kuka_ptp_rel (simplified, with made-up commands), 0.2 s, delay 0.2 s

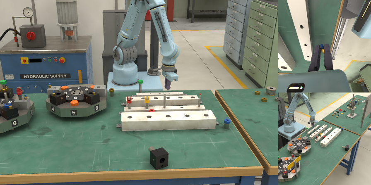R joints -35 20 8 137 -19 29 -62, 309 217 36, 0 -4 -100, -95 -31 1, 11. Torso joints 481. Base. Camera 1800 0 655, -92 4 -40, 5 100 0

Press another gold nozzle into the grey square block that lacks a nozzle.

PTP_REL {A1 -3.24, A2 0.98, A3 -7.74, A4 -2.71, A5 -11.48, A6 12.67, A7 -0.30}
GRIP(0.0)
